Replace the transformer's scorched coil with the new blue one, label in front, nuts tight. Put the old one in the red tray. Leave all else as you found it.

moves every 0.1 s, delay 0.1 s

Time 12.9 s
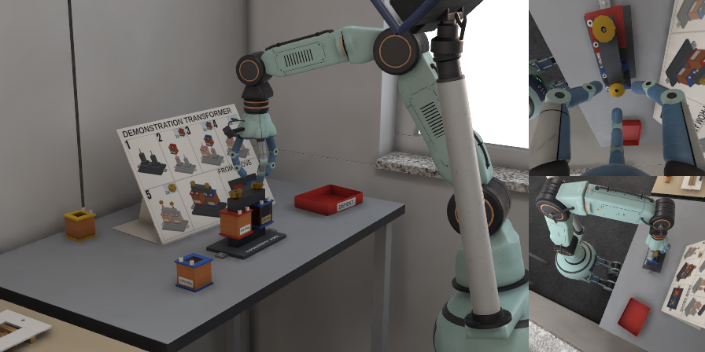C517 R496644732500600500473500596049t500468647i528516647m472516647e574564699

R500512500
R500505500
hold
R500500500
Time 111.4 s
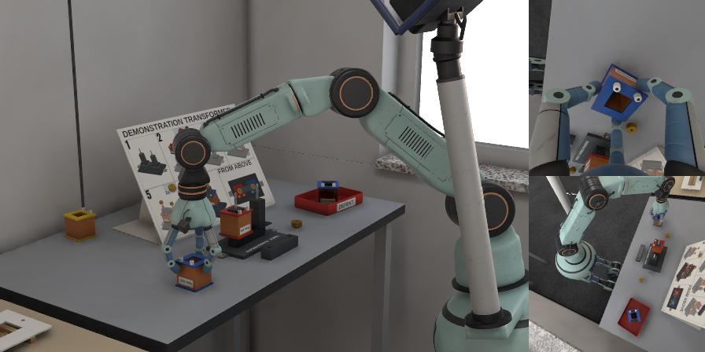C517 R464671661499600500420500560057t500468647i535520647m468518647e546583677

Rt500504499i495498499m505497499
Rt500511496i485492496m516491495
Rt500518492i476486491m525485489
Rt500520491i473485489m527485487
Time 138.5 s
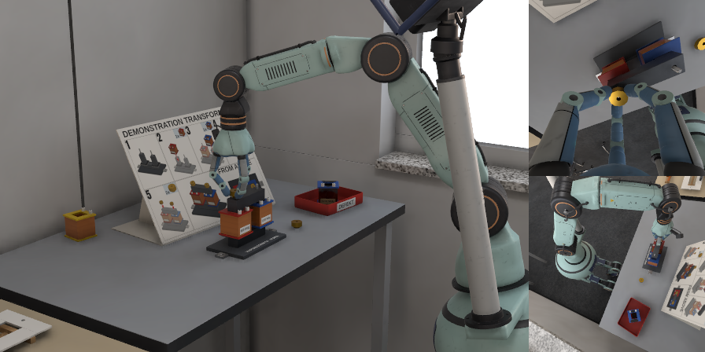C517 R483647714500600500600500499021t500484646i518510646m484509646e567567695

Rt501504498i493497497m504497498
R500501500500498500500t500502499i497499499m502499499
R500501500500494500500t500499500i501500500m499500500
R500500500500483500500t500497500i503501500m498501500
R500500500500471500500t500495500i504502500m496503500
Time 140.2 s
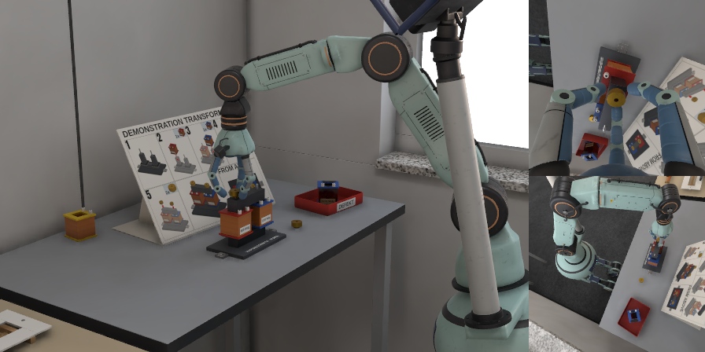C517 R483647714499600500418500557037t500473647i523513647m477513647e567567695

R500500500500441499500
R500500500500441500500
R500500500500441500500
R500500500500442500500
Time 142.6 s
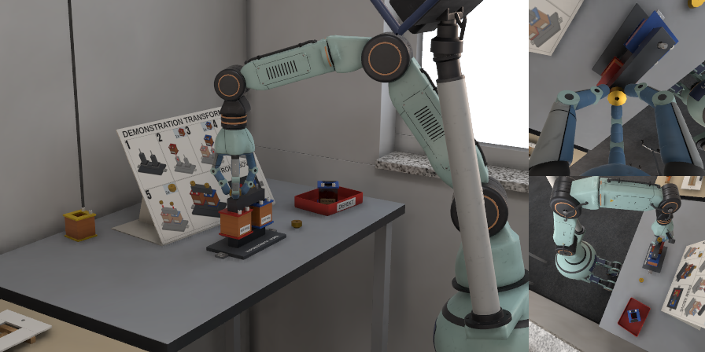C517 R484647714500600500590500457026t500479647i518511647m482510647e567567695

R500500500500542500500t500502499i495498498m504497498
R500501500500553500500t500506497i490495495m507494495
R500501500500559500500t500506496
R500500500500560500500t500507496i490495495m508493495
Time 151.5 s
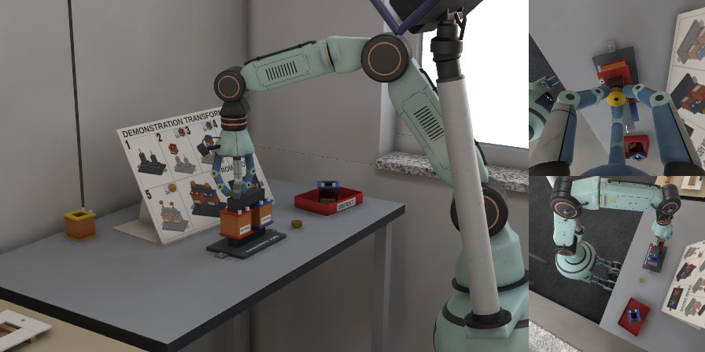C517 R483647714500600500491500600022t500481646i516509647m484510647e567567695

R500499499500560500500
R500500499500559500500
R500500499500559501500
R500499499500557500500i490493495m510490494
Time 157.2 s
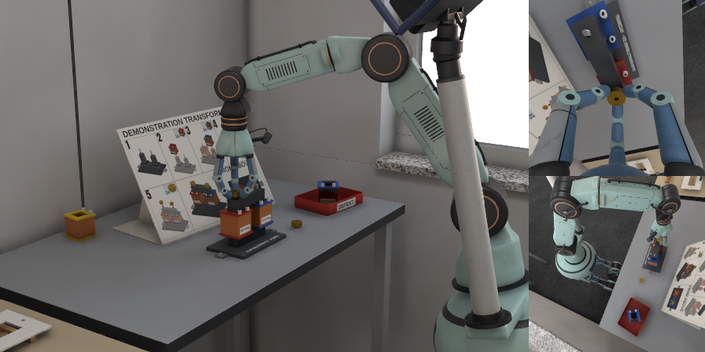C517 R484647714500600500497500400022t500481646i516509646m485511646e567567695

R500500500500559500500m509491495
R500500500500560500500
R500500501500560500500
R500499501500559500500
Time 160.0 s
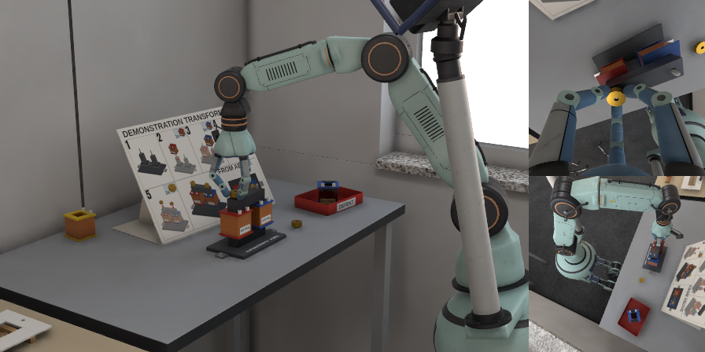C517 R484648714500600500600500507024t500480646i516511646m483510647e567567695

R499500500500457500500t500496500i504501499m496502500
R500500500500446500500m497502500
R500500500500442500500t500498500i502501500m497502500
R500500500499441500500i502501501
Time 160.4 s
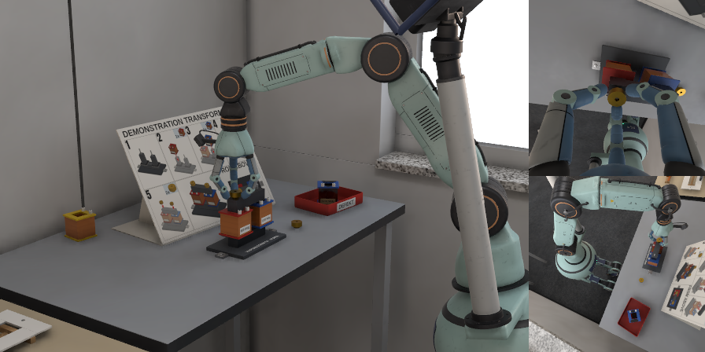C517 R484648714500600500565500576033t500475646i520512646m479512647e567567695

R500500500499441500500t500499500i502501501
R500500500500442500500
R500500500500441500500
R500500500500442500500
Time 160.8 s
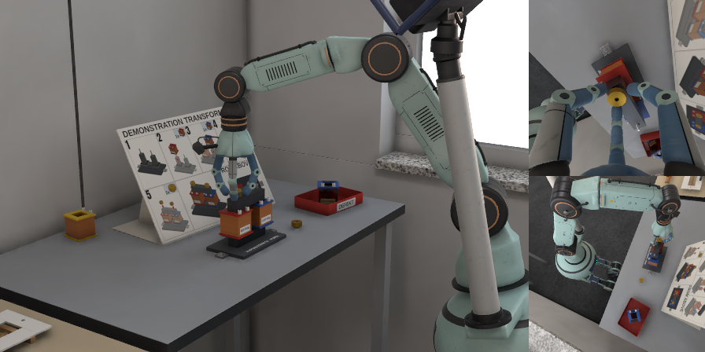C517 R484648714500600500493500600035t500474646i522513647m478513647e567567695

R500500500500442500500
R500500500500441500500
R500500500500441499500
R500500500500441499500
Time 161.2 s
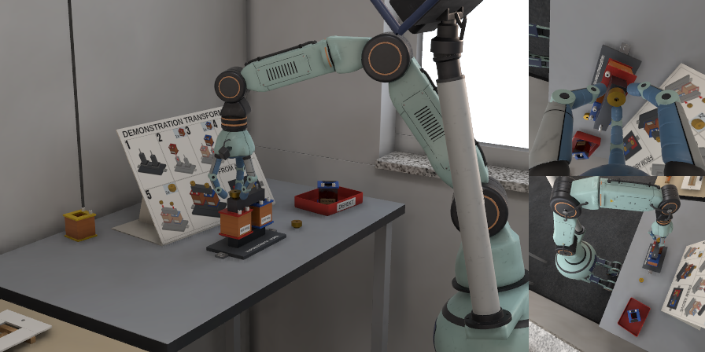C517 R484648714499600500418499558035t500474646i522513647m478513647e567567695

R500500500500441500500
R500500500499442500500
R500500500500442500500
R500500500500442500500
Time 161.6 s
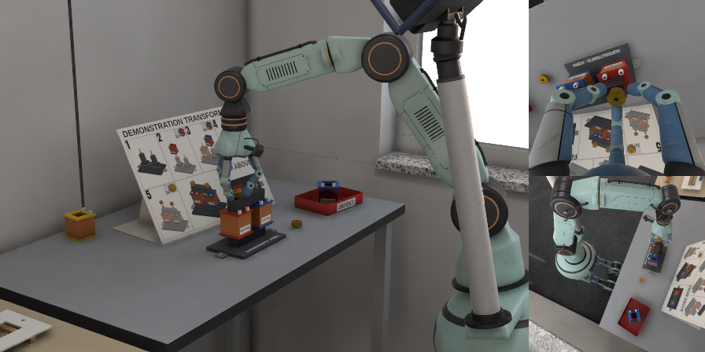C517 R484648714500600500404500473035t500474646i522513647m478513647e567567695

R500500500500442500500
R500500500500441500500
R500500500500442500500
R500500500500442500500
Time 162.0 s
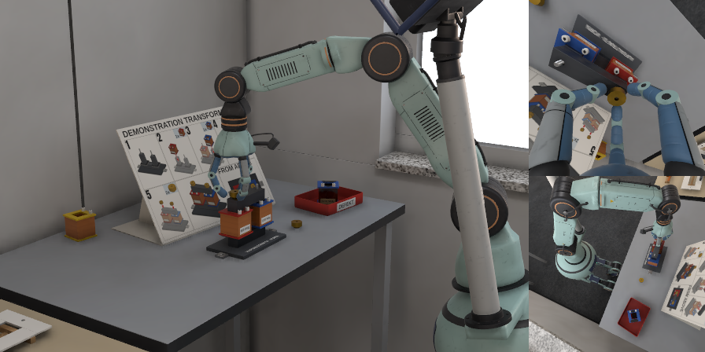C517 R484648714499600500460499408035t500474646i522513647m478513647e567567695

R500500500500442500500
R500500500500442500500
R500500500500441500500
R500500500501443500500
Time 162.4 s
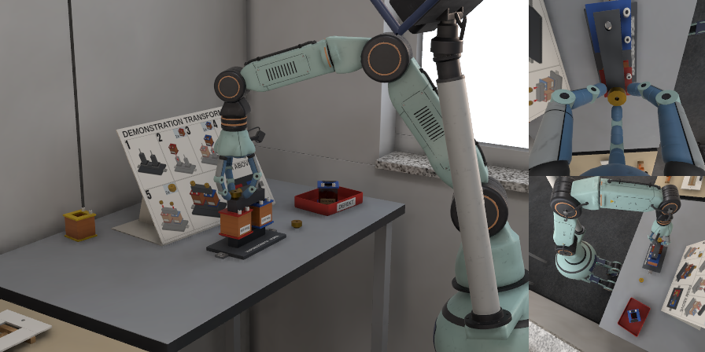C517 R483648714500600499546500411035t500474646i522513647m478513647e567567695

R500500500501453500500
R500500500500466500500
R500500500500481500500
hold
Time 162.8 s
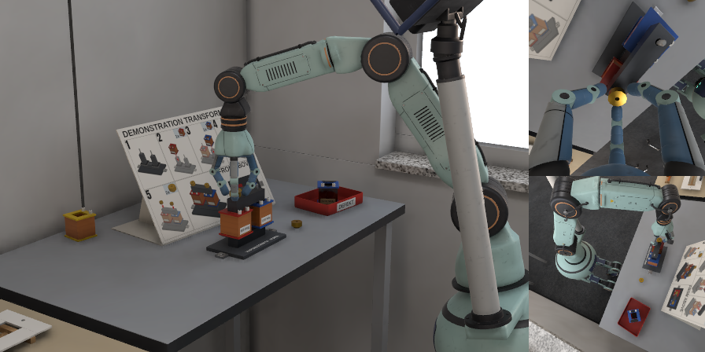C517 R483648714500600500589500455035t500474646i522513647m478513647e567567695

hold
Rt500504500i496497500m504497500
hold
Ri496497500m504498500
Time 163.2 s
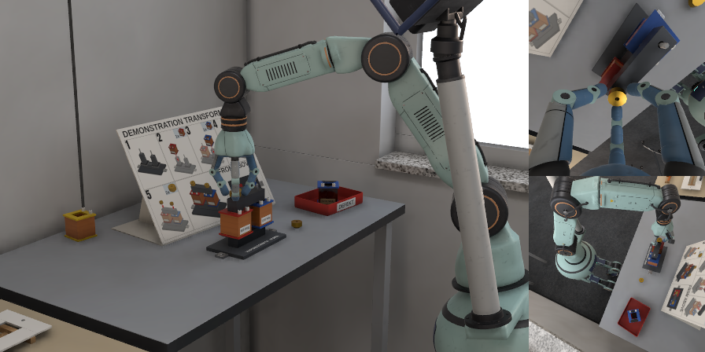C517 R483648714500600500590500457030t500477646i520511647m480511647e567567695

R500500500500503500500t500504501i495498500m505498500
R500500500500514500500i495498500m504498500
R500500500500527500500t500504500i499500500m504497500
R500500500500540500500t500504498i493497497m506496497
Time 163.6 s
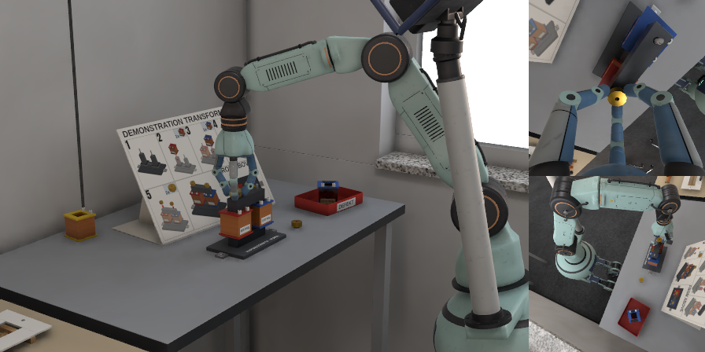C517 R484647714500600500583500444024t500480647i518509647m483510647e567567695

R500500500500548500500t500512494i483492491m515490491
R500500500500551500500t500519489i474487483m524485483
R500500500500552500500t500520489i472486482m525484482
R500499500500553500500i473487482
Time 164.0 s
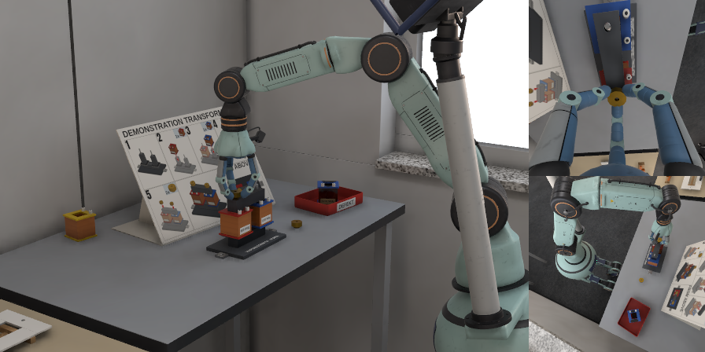C517 R484648714500600500525500403020t500482646i517508646m485510646e567567695

R500499500500552500500i473488483
R500499500500552500500i473489483
R500499500500553500500
R500499500500553500500
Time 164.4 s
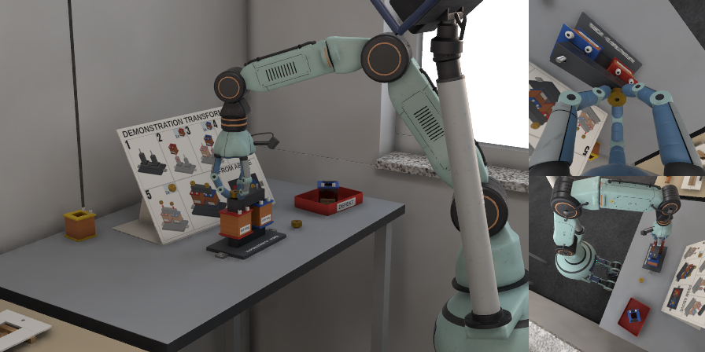C517 R484648714500600500449500414020t500482646i517507646m485510646e567567695

R500499500501553500500
R500499500501552500500
R500499500500553500500
R500499500500553501500i472490483
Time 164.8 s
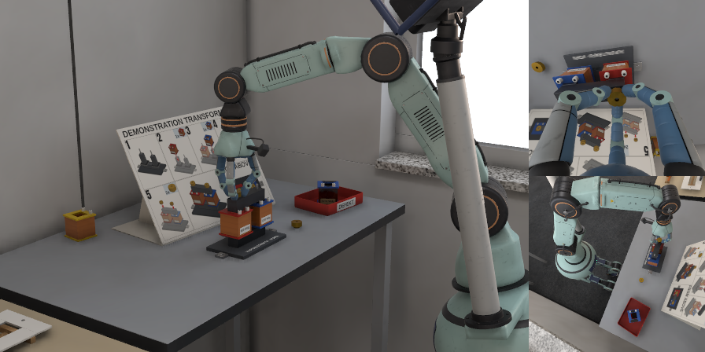C517 R484648714500600500403500477020t500482646i517507646m485510646e567567695

R500499500500553500500
R500498500500553500500
R500498500500553500500
R500499500500552500500
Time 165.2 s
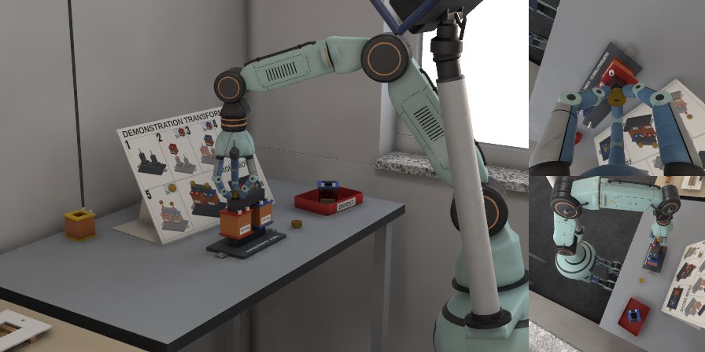C517 R484648714500600500416500554020t500482646i516508646m485510646e567567695

R500499500500553500500
R500498500500552500500
R500498500501552500500t500516492i475492486m522485485
R500499500501553500500t500512494i479496490m517486489
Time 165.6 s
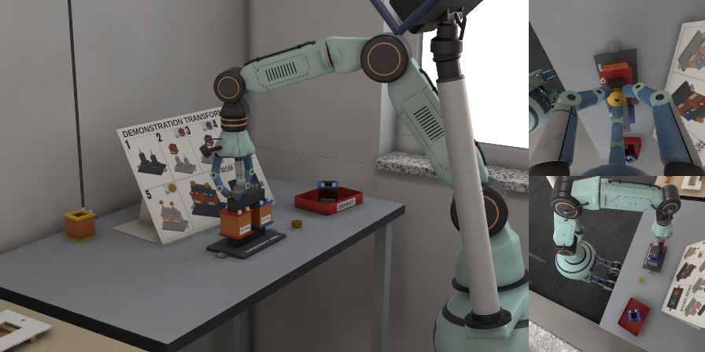C517 R484648714500600500480500598020t500482646i517507646m485510646e567567695

R500499500500552501500t500514493i476496488m517484487
R501498500500549501500t500516492i473496486m519481485
R501499500500544500500t500518491i470496484m520478483
R500499500500539500500t500520489i472492483m519476483
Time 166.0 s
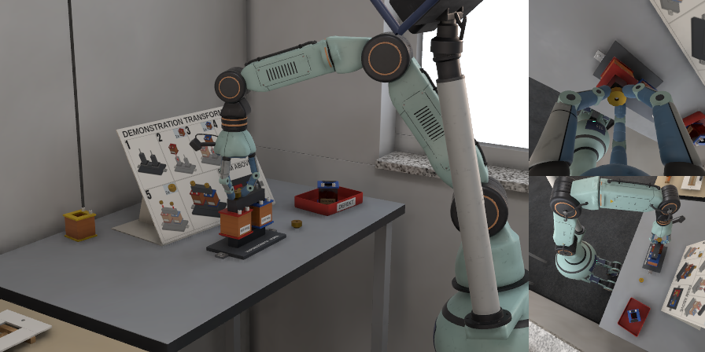C517 R484648714500600500552500586020t500482646i516509646m488514646e567567695

R500499500500534500500m517475483
R500499500500528500500i471492483m516474483
R500498500500521500500m515472483
R501498498500512499500i474496486m515470483
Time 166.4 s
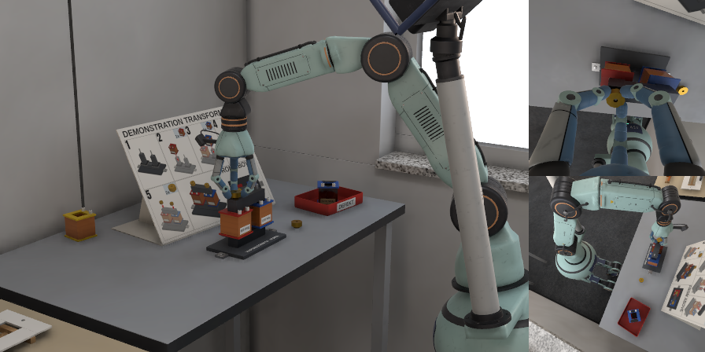C517 R483648715499600500585501553019t500482646i514505645m489516645e567567696

hold
R501498497500501500500i475499486m514468482
Rt501520489i475500487m514467482
hold
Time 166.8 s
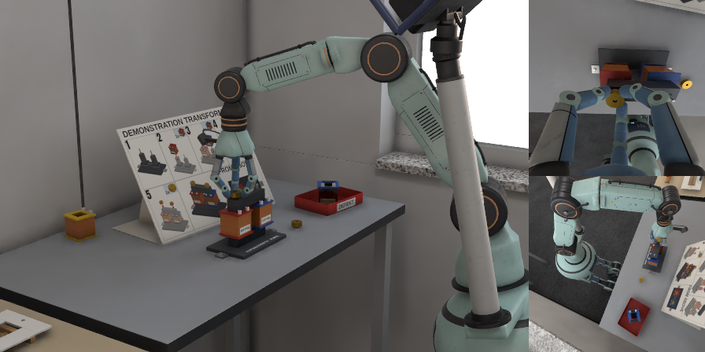C517 R484648715499600500588501547019t500481646i514505645m490515645e567567696

R501498497500502500500t501521489i475501488m513466482
R501498496500511500500
R500498496500520500500t501520489i475502488
R500498496500524500500
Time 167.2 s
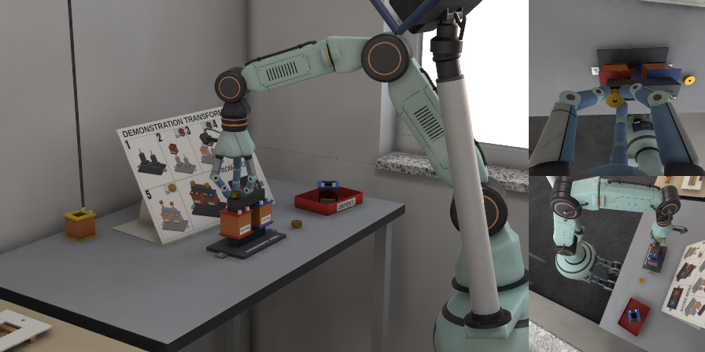C517 R484648715499600500594501534019t500482646i514504645m491516645e567567696

R501498496500524500500t501521489i474504488
R500498496499516499500
Rt501520489i473505487
R500498496500502500500t501521488
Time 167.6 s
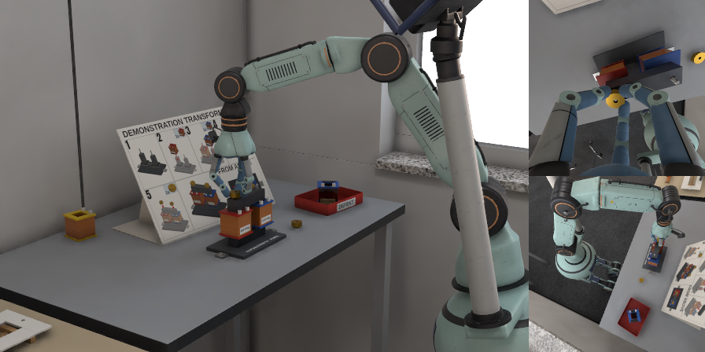C517 R484648715500600500599500513019t500482646i514504645m493518645e567567696

Rt501521488i472506486
Rt501521488
Rt501516492i478501490m508471488
R501498496499497500500t500505498i493500498m504490497
R501498496499492500500t500499500i501501500m499500500
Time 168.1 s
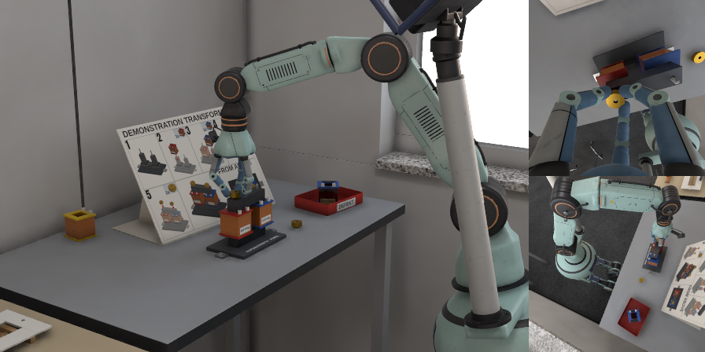C517 R483648715499600500599501512019t500482645i514504645m493518645e567567696

R500498497500490499500t500497500i502503500m497501500
R500497497500490499500t500495500i503504500m495502500
R500490498500493500500t500486500i511511500m484505501
R501482500500496501500t500489500i512512499m481500501
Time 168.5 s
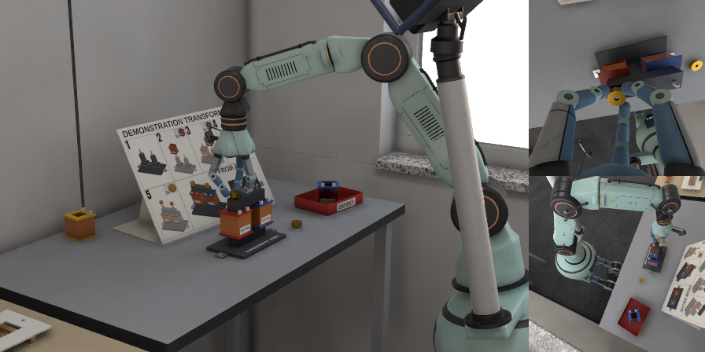C517 R484647714500600500597500525027t500478646i519505646m490520645e567567695

R503480502503491505500t500493500i509510500m486497501
R506482504506483509500i503504501m493495501
R511485508507478510500
R514489513509476509500m499498500
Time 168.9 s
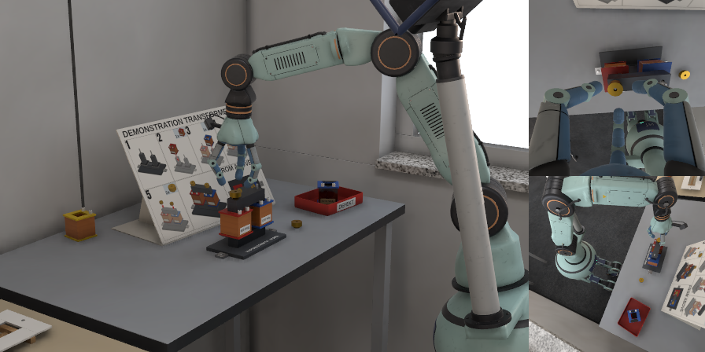C517 R485638716490599505589507544050t500467646i530517646m473518646e577561693

R516495516510476508500i499499500
R517499516510475507500
R518502517510474506500
R518504517511474504500
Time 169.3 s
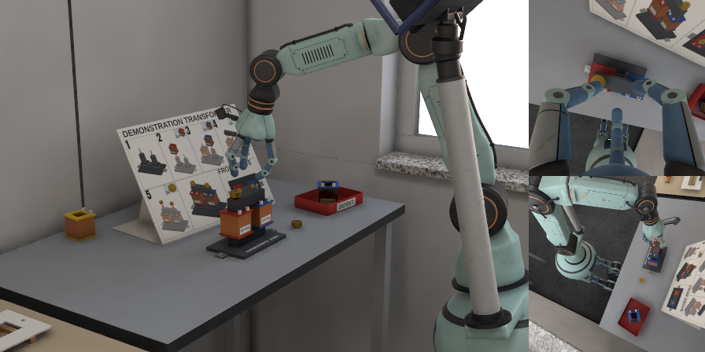C517 R491636722476596512569509572049t500467646i529516647m472516646e587557692

R518506518512474502500
R518507518512474501500
R518508518512473499500
R518508518511473498500
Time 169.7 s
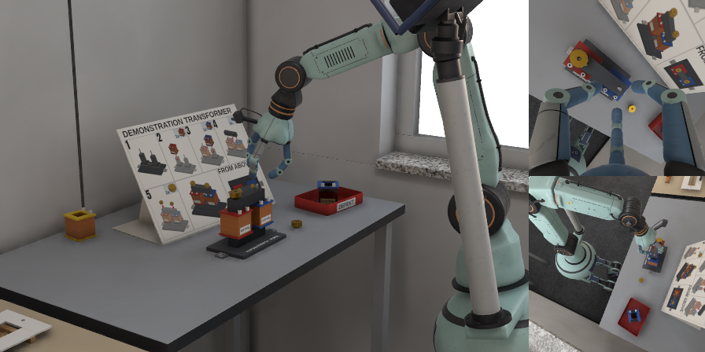C517 R498639730466593516536497593049t500467646i529516647m472516646e596554689

R518510518511474496500
R517511518511474495500
R517512518510473493500
R516512518509473492500
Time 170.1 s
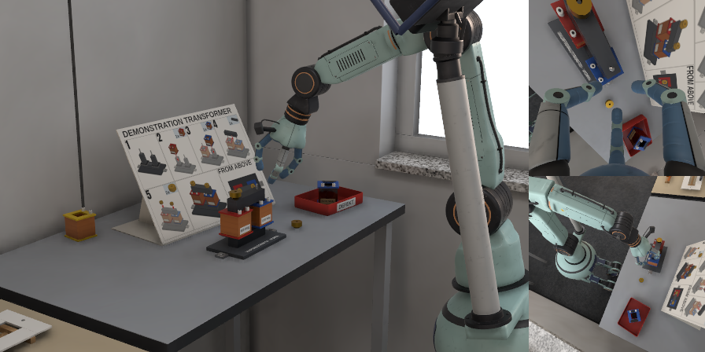C517 R506643738463591517496480598049t500467646i529516647m472516646e599553688

R515513516507474491500
R515514516506474489500
R513515516505474488500
R513516515504473488500
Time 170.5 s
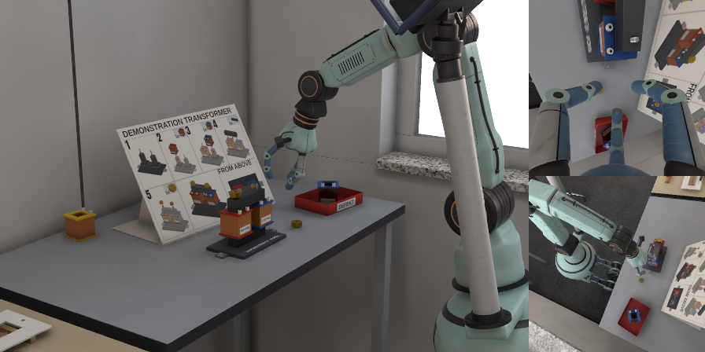C517 R513649746469594514455472585049t500467646i529516647m472516646e596554690

R511517513502474488500
R510517511500475487500
R507519509499476487500
R505520508498477487500
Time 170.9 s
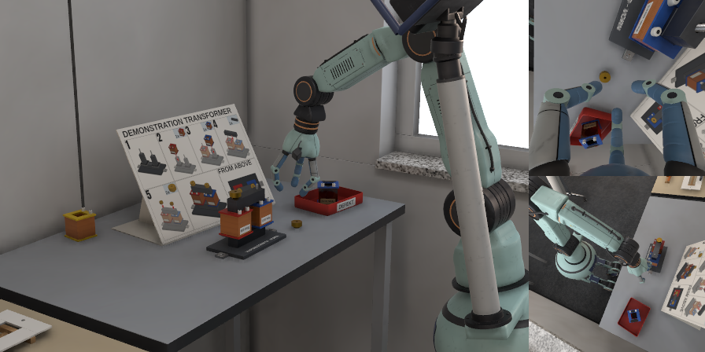C517 R519657752484599507418483555049t500467646i529516647m472516646e587558698

R503519505497480488500
R501518503496483490500
R500516501497490495500
R500513500
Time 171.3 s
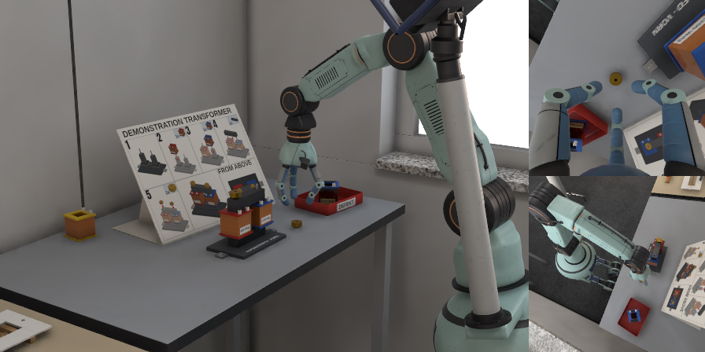C517 R520665754498600501405498532049t500467646i529516647m472516646e580562704

R501508499
hold
hold
hold
